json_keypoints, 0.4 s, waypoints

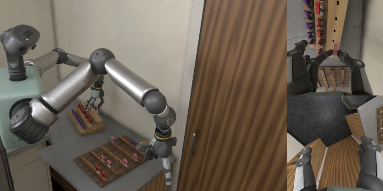R 501 -451 1297, 0 0 -100, 0 100 0, 126, tips 0 -75 145, 23 74 147, 0 74 147, -23 74 147. L 515 549 1024, -7 -1 -100, 98 17 -7, 5, tips 0 12 145, 23 -78 145, 0 -11 146, -23 -80 145. Base. Camera 101 -1130 2006, 38 81 -45, 92 -40 5
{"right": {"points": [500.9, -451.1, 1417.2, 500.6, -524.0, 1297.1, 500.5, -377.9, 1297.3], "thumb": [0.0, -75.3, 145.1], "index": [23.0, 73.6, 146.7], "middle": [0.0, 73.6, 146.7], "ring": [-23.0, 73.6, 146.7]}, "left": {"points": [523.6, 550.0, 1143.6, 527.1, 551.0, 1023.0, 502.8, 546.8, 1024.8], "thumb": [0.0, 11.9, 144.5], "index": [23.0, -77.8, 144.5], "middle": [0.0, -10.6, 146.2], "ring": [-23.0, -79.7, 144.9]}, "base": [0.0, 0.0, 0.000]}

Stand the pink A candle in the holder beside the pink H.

{"right": {"points": [501.3, -451.2, 1417.3, 501.0, -524.1, 1297.2, 501.0, -378.0, 1297.4]}, "left": {"points": [505.3, 634.3, 1147.6, 506.1, 635.5, 1027.2, 486.3, 632.7, 1028.7], "thumb": [0.0, 3.2, 141.1], "index": [23.0, -77.9, 144.5], "middle": [0.0, 3.3, 139.9], "ring": [-23.0, -79.4, 145.0]}, "base": [0.2, 0.2, 0.000]}
